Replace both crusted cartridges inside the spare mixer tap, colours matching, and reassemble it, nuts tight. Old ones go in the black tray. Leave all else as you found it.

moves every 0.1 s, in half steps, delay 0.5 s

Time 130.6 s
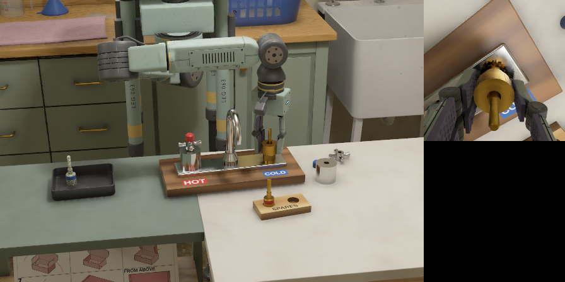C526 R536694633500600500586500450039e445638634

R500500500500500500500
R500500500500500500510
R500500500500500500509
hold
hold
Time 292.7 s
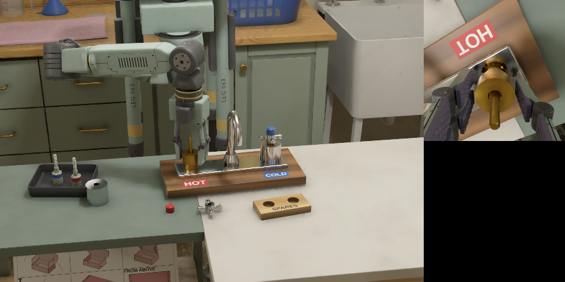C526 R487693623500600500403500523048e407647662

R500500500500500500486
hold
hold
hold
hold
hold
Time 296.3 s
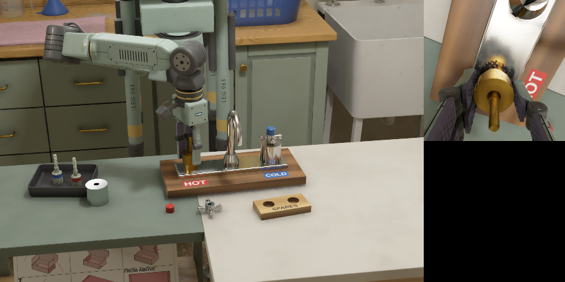C526 R487694623500600500542500409039e408637666

hold
R498500501500500500510
R498500501500500500509
hold
hold
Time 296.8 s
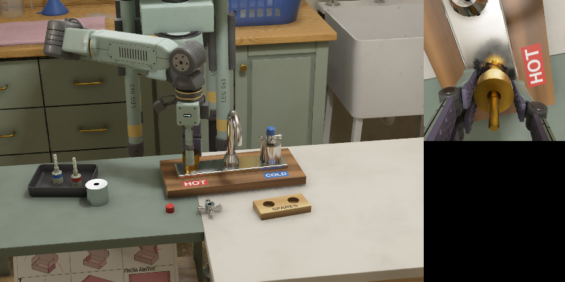C526 R487694623500600500491500400039e408635667

hold
hold
R500500500500474500500
R500500500500430500500
R500500500500398500500e494552476
R502500499500388500500
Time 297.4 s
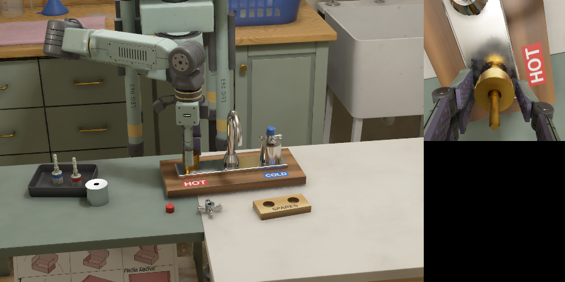C526 R487694623500600500491500400048e408635667

R502500499500384500500
R500500500500386500500e500530487
R500500500500382500500e499516494
R500500500500384500500e501504497
R500500500500386500500e500498500
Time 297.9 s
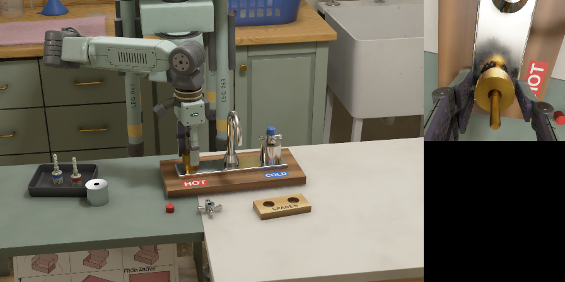C526 R487693623501600500552500414048e407643663

R500500500500386500500e501494502
R500500500500384500500e501496502
R500500500500386500500e500500500
R500500500500384500500e500500500
R500500500500384500500e498500501
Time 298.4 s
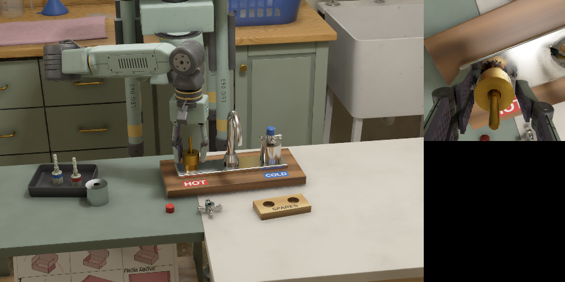C526 R487693623500600500599500490048e407648661

R500502500500386500500e498500501
R500500500500386500500e498512496
R500500500500384500500e500502500
R500500500500386500500e501506497
R498500501500386500500e499496503
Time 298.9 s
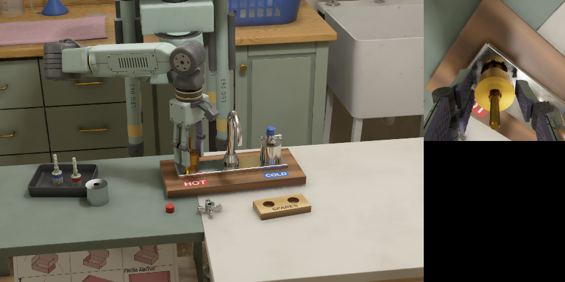C526 R487694623500600500559500581048e407647661

R500500500500382500500e500500500
R500500500500382500500e503494501
R500500500500386500500e501506497
R500500500500412500500e500500500
R500500500500454500500
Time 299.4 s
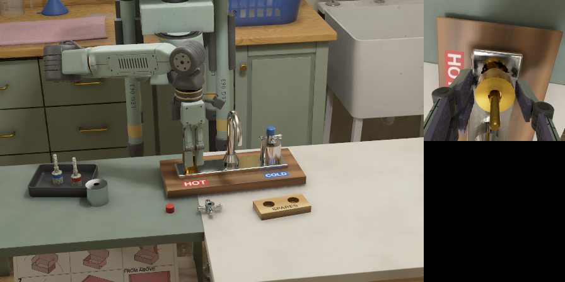C526 R487693623500600500462500592048e407648661

hold
hold
R500500500500500500481
hold
hold
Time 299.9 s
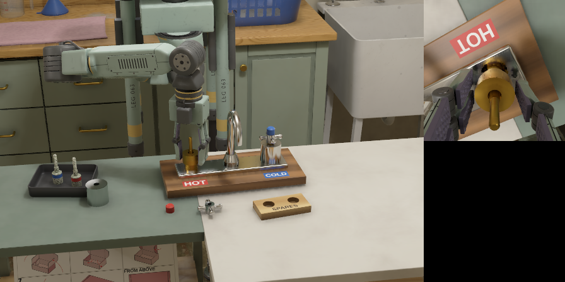C526 R487694623500600500403500525048e407648661

hold
hold
hold
hold
hold
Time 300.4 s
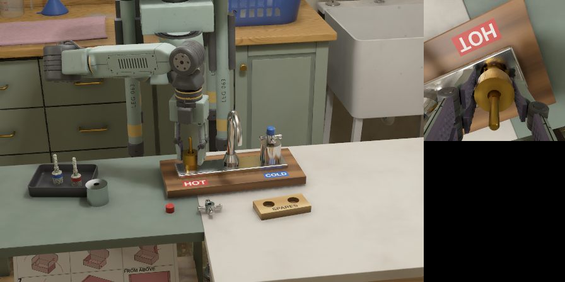C526 R487694623500600500403500524040e407648661

R500500500500508500500
R500500500500544500500
R500500500500584500500
R500500500500604500500
R500500500500610500500e507448521
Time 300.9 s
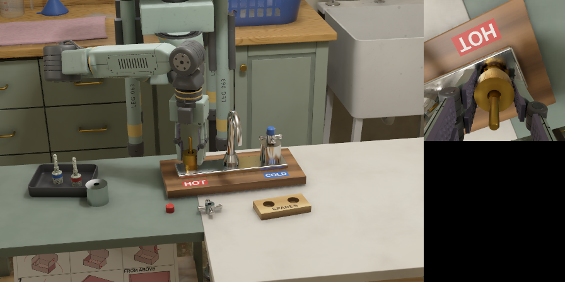C526 R487694623500600500403500524039e407648661

R500500500500610500500e505466513
R500500500500610500500e504482507
R500500500500608500500e502500499
R500500500500610500500e501498502
R500500500500610500500e500508496
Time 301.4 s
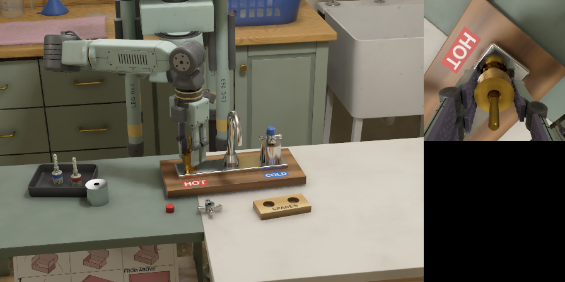C526 R487694623500600500433500574039e407642664

R500500500500610500500e499496503
R500500500500610500500e501502497
R500500500500610500500e501494502
R500500500500610500500e501504497
R500500500500608500500e503496501
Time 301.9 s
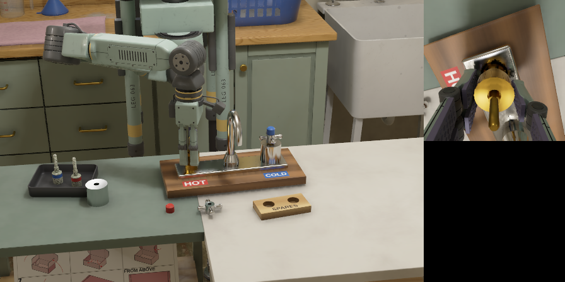C526 R487694623500600500524500597039e408638666

R500500500500610500500e498502501
R500500500500608500500e500500500
R500500500500612500500e500508496
R500500500500610500500e500500500
R500500500500610500500e500502500
